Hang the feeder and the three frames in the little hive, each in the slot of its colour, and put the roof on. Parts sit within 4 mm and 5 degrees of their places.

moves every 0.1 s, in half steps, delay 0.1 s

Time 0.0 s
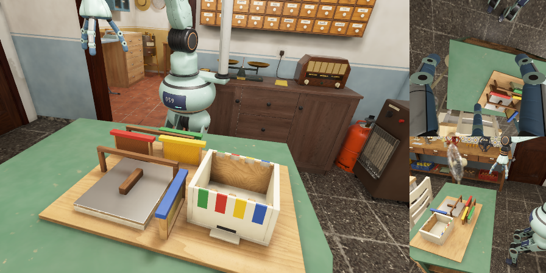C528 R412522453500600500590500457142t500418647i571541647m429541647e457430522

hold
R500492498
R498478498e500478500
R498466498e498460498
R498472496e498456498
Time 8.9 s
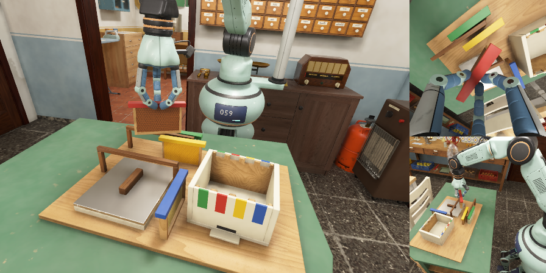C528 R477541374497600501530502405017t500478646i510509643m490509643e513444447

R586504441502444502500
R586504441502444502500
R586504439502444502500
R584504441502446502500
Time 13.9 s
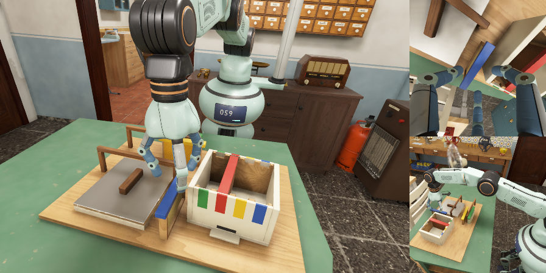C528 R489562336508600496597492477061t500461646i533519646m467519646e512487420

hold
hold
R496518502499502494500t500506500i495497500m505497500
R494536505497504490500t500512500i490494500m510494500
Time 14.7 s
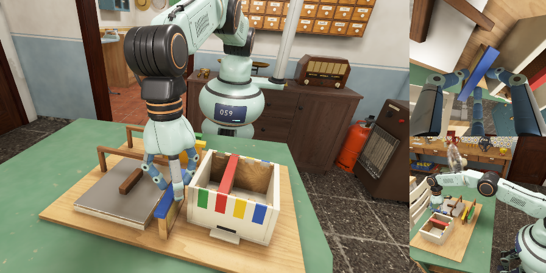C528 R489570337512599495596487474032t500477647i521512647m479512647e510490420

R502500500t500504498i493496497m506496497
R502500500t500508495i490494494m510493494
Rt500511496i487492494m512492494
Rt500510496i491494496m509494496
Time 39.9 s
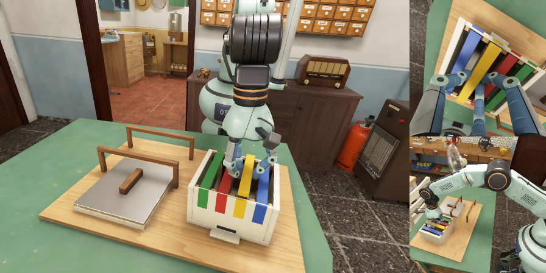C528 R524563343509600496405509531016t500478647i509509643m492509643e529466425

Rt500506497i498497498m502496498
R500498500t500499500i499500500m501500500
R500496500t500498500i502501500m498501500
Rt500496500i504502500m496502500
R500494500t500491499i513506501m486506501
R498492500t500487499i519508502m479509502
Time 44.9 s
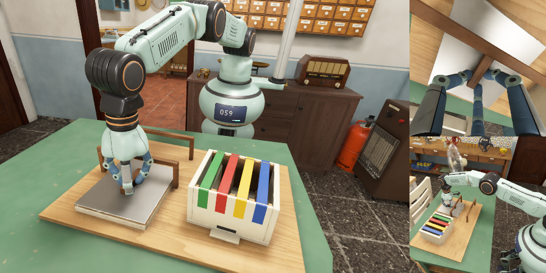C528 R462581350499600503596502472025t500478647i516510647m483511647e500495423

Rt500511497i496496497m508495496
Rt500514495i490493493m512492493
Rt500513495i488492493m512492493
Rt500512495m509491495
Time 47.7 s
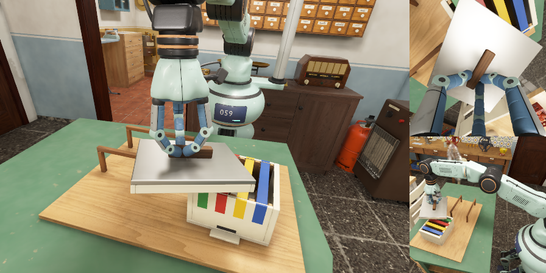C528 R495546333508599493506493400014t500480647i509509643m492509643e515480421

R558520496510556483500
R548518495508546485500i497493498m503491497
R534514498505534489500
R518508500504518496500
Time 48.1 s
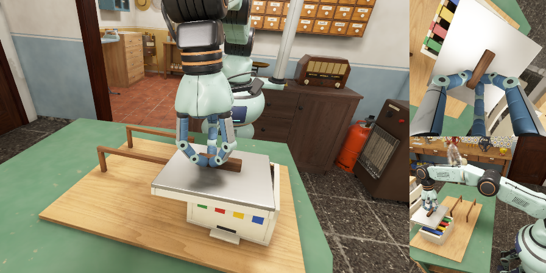C528 R506550333516599495471500404014t500480647i509509643m492509643e518482420

hold
hold
R500500502500500498500
hold
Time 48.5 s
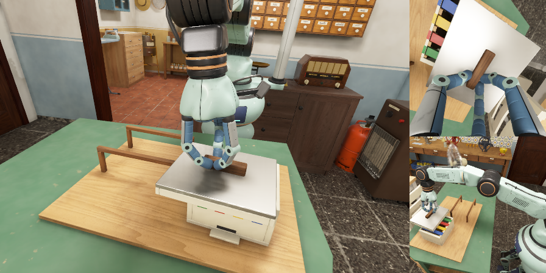C528 R507550333516599496468501405014t500480647i509509644m492509643e518482420

R500498500
hold
hold
R512502519506498495500
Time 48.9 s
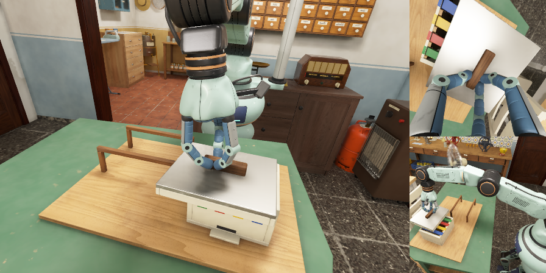C528 R507550333517598495468501405014t500480647i509509644m492509643e518483420

R524506538509498493500i498492497m502490497
R531506543511498491500
R528508541511498491500
R523514528509498493500i496494496m505494496
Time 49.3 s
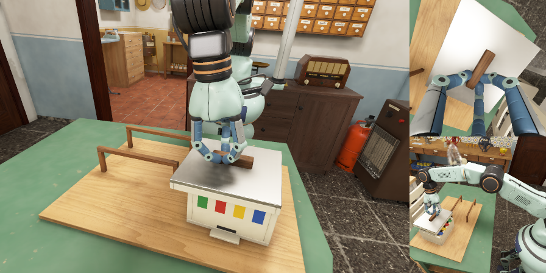C528 R512552340522598502470509405014t500480647i509508643m492508643e519476422

R518518514
R513514509
R511506507
R506502503498500502500
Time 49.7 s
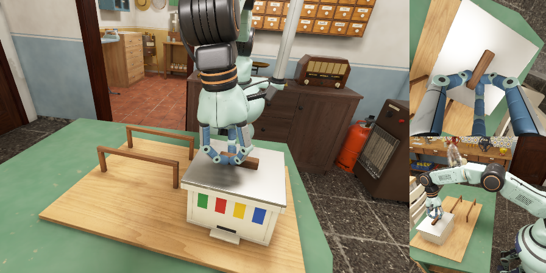C528 R516555344524597505471512405013t500480647i508509643m493509643e521473423

R504504502498500504500
R504508504495500509500i497494497m503492497
R506512503493500513500
R502512502495500511500
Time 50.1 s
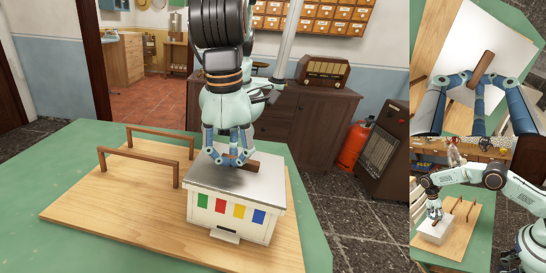C528 R517557344518598502470507405013t500480647i508509643m493509643e523469424

R500514500
R498508498
hold
hold
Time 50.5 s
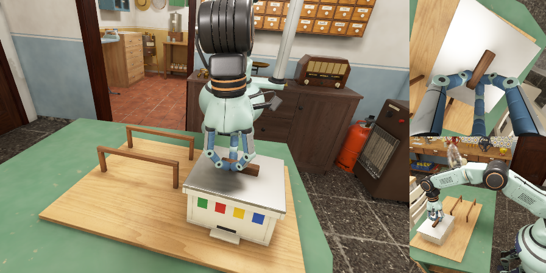C528 R517559344516599501470506405013t500480647i508509642m493509643e523469424

hold
R500502500t500507498i499496499m501496499
Rt500501500i499500500m501500500
Rt500498500i502501500m498501500
R500500500t500496499i504502500m496502500
R500496500t500490499i512505501m487505501
R500490500t500478499i528512503m471512503
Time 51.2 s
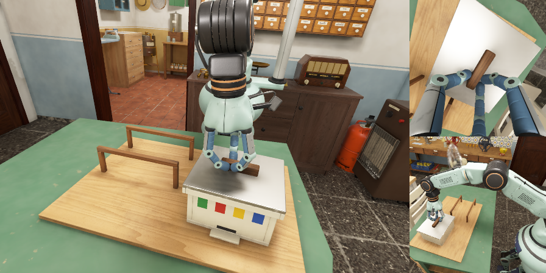C528 R517559344516599501470506405022t500475647i512511643m489511643e523469424

R500470500t500482500i524510503m475510503
R500450504i517507502
R502432516498500504500t500497500
R505426530499500510500i503501501
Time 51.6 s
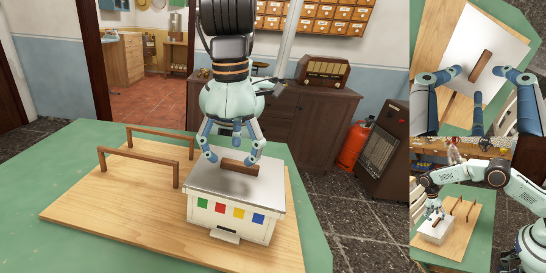C528 R517549345515599501470505405067t500458647i534521646m465521646e524463427

R509426545499500514500
R510436555500500516500
R509446551500500516500
R506458542501500514500
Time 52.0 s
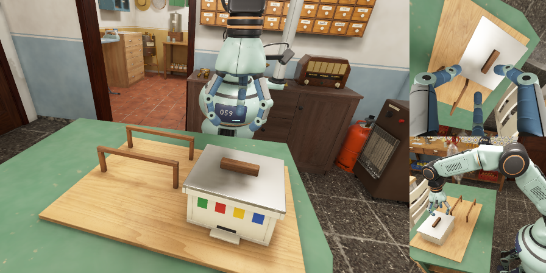C528 R518536355505600499469501405068t500458647i536522647m464521646e528450436

R505478524
hold
hold
R498500498500500500500
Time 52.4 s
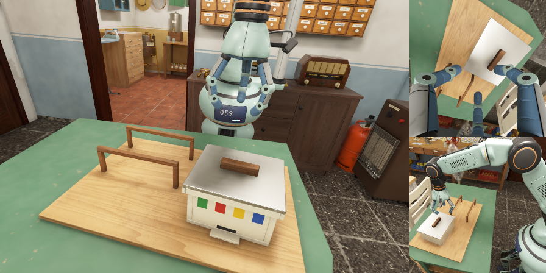C528 R519532359500600500469500405068t500458647i536522647m464521646e531444442

R500500500
hold
hold
hold
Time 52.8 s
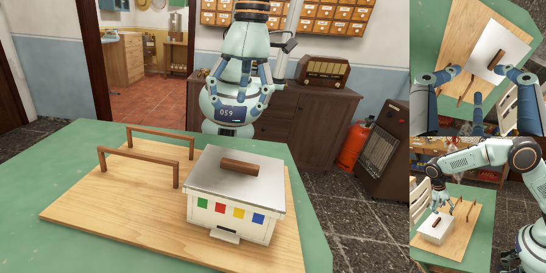C528 R519532359500600500469500405068t500458647i536522647m464521646e531443442

hold
hold
hold
hold
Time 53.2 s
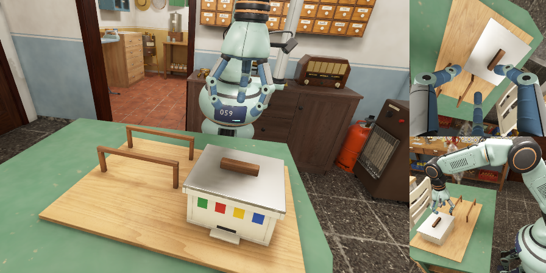C528 R519532359500600500469500405068t500458647i536522647m464521646e531443442

hold
hold
hold
hold
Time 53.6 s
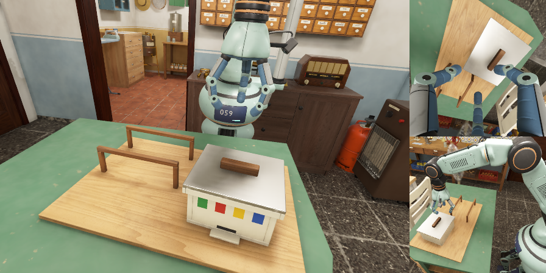C528 R519532359500600500469500405068t500458647i536522647m464521646e531443442

done
